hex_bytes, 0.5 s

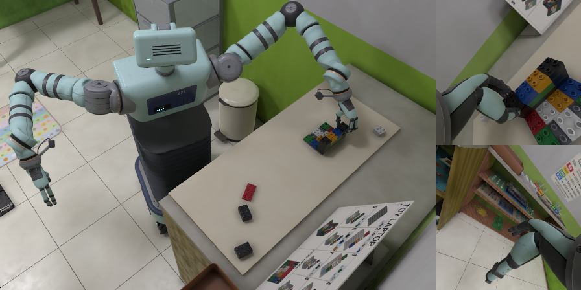R -576 1068 604, 0 100 0, 41 0 -91, 81, tips 13 -10 103, 18 89 104, 3 90 105. L 462 996 834, 0 100 -3, -63 2 78, 25, tips 12 -20 104, 19 -58 105, 5 -58 105. Base. Camera 1892, 0 80 60, 100 0 0

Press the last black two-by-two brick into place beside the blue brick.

8008008008008008000008008008008008008008008008008047FC836800800800DF5800800800800800800800800800800800800
